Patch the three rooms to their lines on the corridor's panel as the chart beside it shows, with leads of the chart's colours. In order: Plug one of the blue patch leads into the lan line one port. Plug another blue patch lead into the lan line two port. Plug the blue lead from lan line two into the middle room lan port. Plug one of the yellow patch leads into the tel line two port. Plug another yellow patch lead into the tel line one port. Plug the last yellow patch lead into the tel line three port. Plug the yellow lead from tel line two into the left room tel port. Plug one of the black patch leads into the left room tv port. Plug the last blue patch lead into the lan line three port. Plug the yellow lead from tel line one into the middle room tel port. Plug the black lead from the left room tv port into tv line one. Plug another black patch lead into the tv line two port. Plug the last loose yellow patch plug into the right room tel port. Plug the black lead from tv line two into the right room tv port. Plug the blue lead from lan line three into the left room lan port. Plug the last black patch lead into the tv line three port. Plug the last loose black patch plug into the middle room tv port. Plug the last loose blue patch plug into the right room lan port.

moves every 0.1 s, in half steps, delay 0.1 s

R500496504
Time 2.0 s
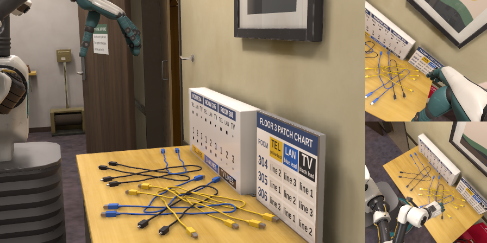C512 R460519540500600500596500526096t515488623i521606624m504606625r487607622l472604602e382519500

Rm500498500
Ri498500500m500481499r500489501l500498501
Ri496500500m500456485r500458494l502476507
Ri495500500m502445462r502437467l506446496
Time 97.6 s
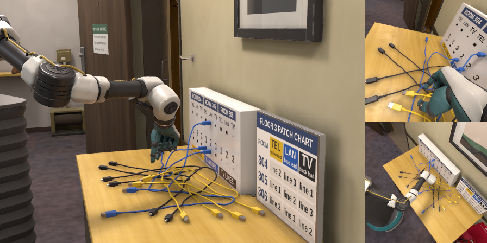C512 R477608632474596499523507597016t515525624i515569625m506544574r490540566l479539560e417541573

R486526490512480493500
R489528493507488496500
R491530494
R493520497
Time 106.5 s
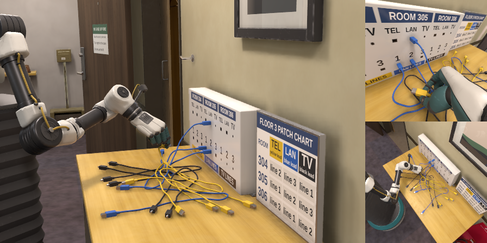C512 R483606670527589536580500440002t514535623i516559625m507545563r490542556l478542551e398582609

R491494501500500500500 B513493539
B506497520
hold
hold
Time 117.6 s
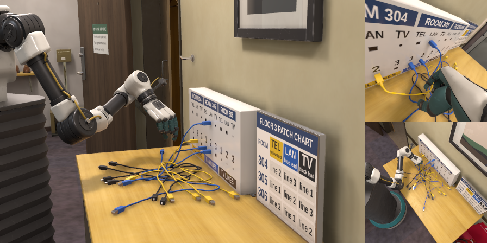C512 R486603682513598513571500429016t515525624i515568625m506544574r490540566l478539560e416581632

B487493500
B479489500
B471485500
B465481499
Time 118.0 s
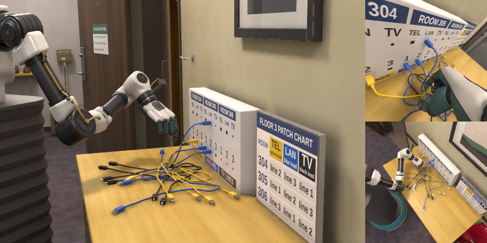C512 R486603675513598513571500429016t515525624i515568625m506544574r490540566l478539560e416581626

R496496498500500500500 B461479499
B460479500
R499496506 B460479500
B463480500
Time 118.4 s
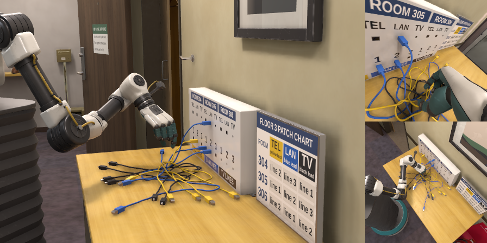C512 R486603654513598513571500429016t515525624i515568625m506544574r490540566l478539560e415581608

B468482499
B475486499
B482490500
B491495500
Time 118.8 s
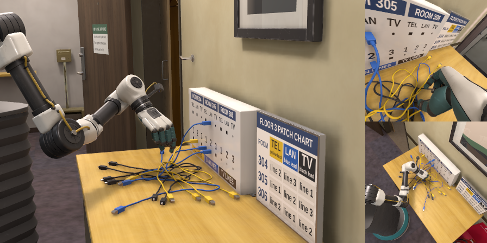C512 R485602639513598513570500429016t515525624i515568625m506544574r490540566l478539560e415581592

hold
hold
hold
hold
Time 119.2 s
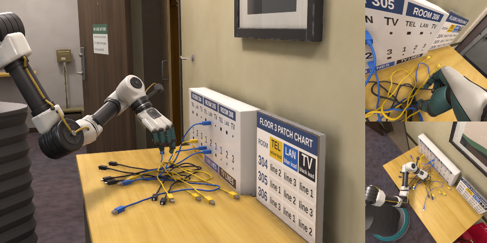C512 R485602639513598513570500429016t515525624i515568625m506544574r490540566l478539560e415581590

hold
hold
hold
hold
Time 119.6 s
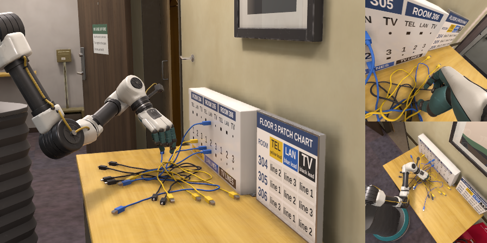C512 R486603638513598513570500429016t515525624i515568625m506544574r490540566l478539560e415581589

hold
hold
hold
R504496495498496501500
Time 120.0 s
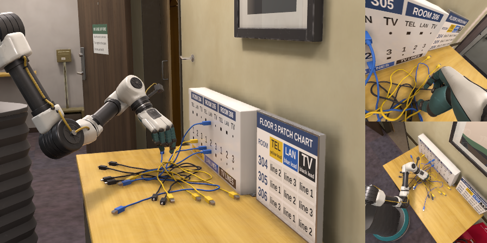C512 R485603638513598513570500429016t515525624i515568625m506544574r490540566l478539560e415581589

R511496491495492503500
R518496487493484507500
R519498486491478508500
R523498484487474510500
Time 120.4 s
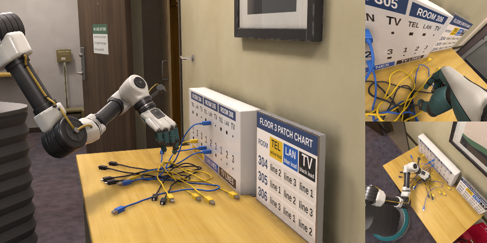C512 R488603636509599510576500435016t515525624i515568625m506544574r490540566l478539560e418580587

R524496483486472511500
R526496481483468511500
R526498481482468509500
R526498481482468509500
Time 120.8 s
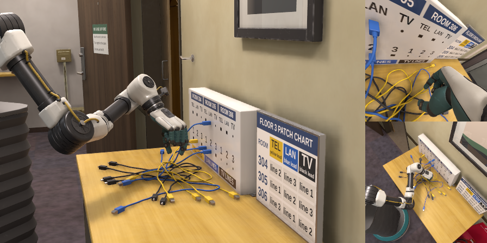C512 R493603632500600500588500452016t515525624i515568625m506544574r490540566l478539560e424575581

R526498481481470507500
R528498480481468507500
R526498481482468504500
R527498479482468504500
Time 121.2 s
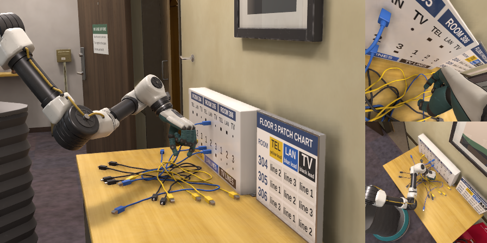C512 R499603627496599486596500473016t515525624i515568625m506544574r490540566l478539560e428571577

R525500480480470503500
R527500479479470501500
R525500480481468500500
R525500480481468500500
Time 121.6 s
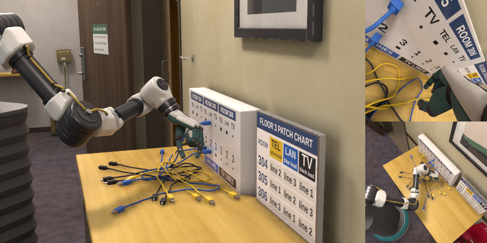C512 R505603622499596472600500495016t515525624i515568625m506544574r490540566l478539560e431568574

R525502480480468498500
R525502480480468498500
R525502480479468497500
R525502480481468495500
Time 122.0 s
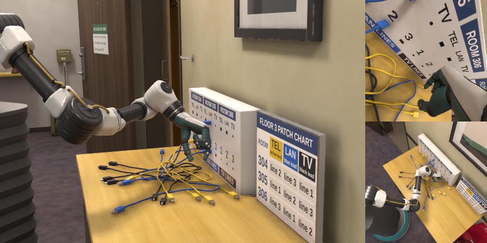C512 R511604617507591460598500518016t515525624i515568625m506544574r490540566l478539560e432565570

R524504478482468494500
R524504478481468493500
R524504478481468493500
R522506479482468490500
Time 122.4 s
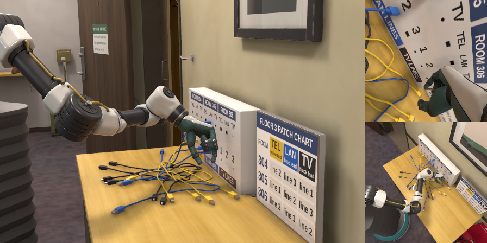C512 R517605613521585451592500539016t515525624i515568625m506544574r490540566l478539560e433562565

R524506478484468489500
R523508476484468489500
R523506476484468489500
R523508476485470488500
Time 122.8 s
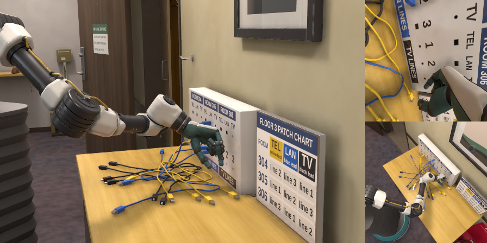C512 R523607608538576448581500559016t515525624i515568625m506544574r490540566l478539560e433558559

R523512476484470486500
R521514477486470485500
R520514478489470486500
R519514481490474487500
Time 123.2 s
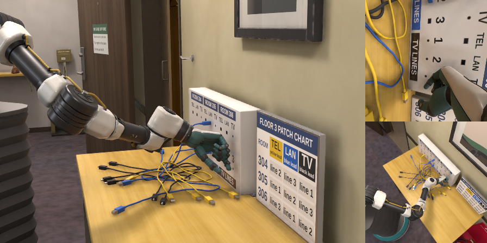C512 R529610603556566450566500575016t515525624i515568625m506544574r490540566l478539560e432554554

R516518483492478491500
R513524487496486493500
R510528489
R505518497
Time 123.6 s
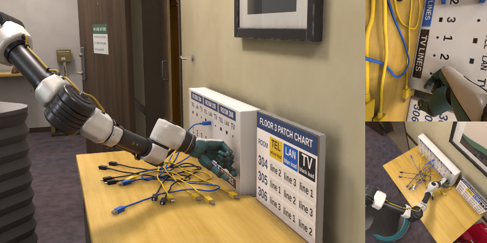C512 R533614599566560456556500583016t515525624i515568625m506544574r490540566l478539560e431554552

hold
hold
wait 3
R498494501
hold
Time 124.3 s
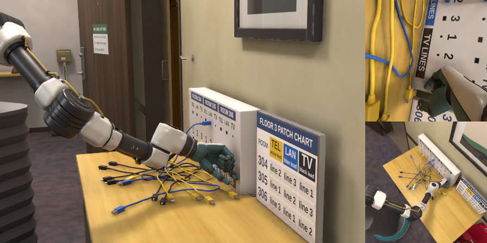C512 R533616599566560456556500583016t515525624i515568625m506544574r490540566l478539560e430557554

hold
hold
R483490499
R464482503502502503500
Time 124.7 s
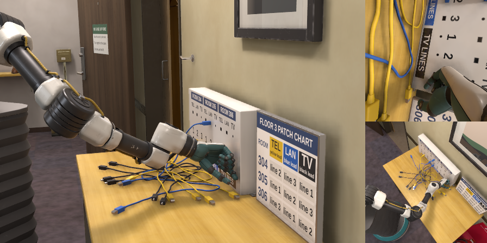C512 R533616599566560456556499583016t515525624i515568625m506544574r490540566l478539560e430557553

R447474516504506507500
R435470531507512512500
R424468549512516519500
R421468563515518521500
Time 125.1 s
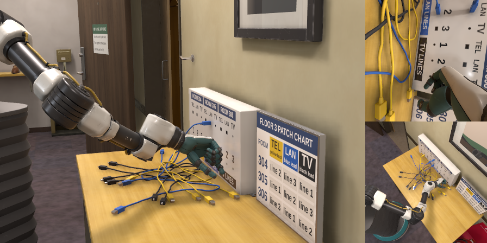C512 R522611603560566455560499580016t515525624i515568625m506544574r490540566l478539560e432550547

R431472566515518521500
R442478559515518521500
R460482546513514518500
R477488531512512512500
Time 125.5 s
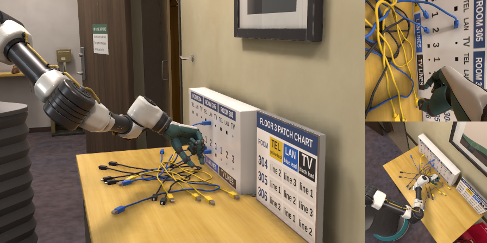C512 R508607615544579457569500572016t515525624i515568625m506544574r490540566l478539560e432551549

R489492516
R494496506502502503500
hold
R498496501500500500500
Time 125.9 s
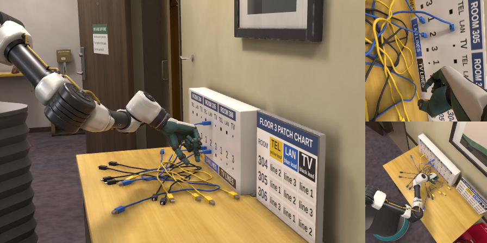C512 R505606618539582458572501569016t515525624i515568625m506544574r490540566l478539560e432553551

hold
hold
B501501495
B504505482
B509511464
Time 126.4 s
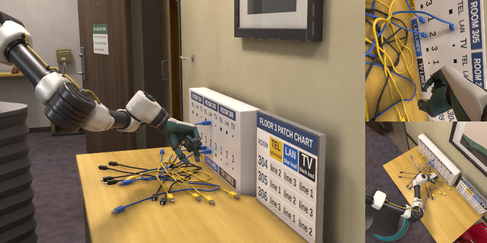C512 R505606617539582458573501569016t515525624i515568625m506544574r490540566l478539560e431553551

B513515450
B515517442
B514516442
B513514449
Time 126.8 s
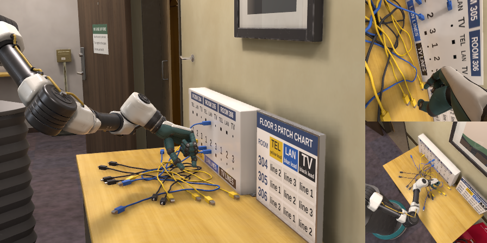C512 R501606599532582452583500556016t515525624i515568625m506544574r490540566l478539560e415553544

B509510463
B504505481
hold
hold
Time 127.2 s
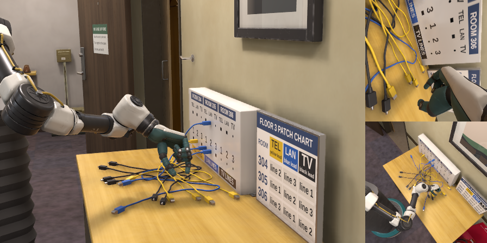C512 R497606588527582450588501548016t515525624i515568625m506544574r490540566l478539560e409552542

hold
hold
hold
hold
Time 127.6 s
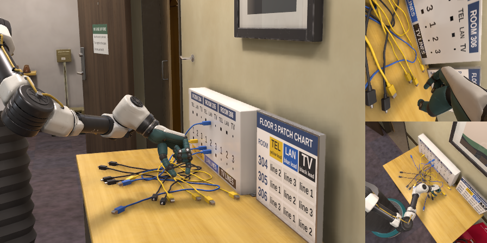C512 R497606588527582450588501548016t515525624i515568625m506544574r490540566l478539560e409553542

hold
hold
R506496501504502502500
R514494503508506505500
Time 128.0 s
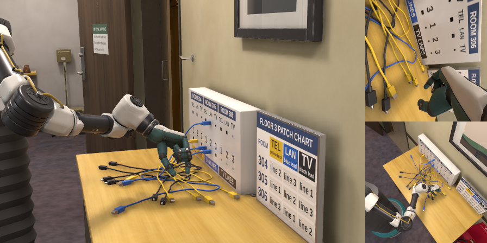C512 R497606588527582450588501548016t515525624i515568625m506544574r490540566l478539560e409553542

R519494505513510506500
R524494504520512509500
R528494504523516511500
R533492503526518512500
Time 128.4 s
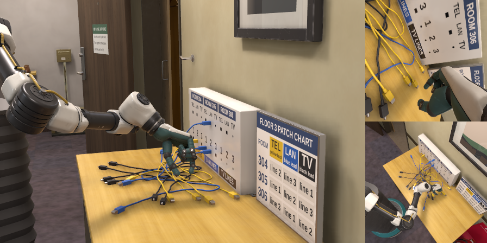C512 R501606589521587456590500543016t515525624i515568625m506544574r490540566l478539560e412551543

R535494504528518511500
R537494503530518510500
R537496503530518507500
R536496501530518507500
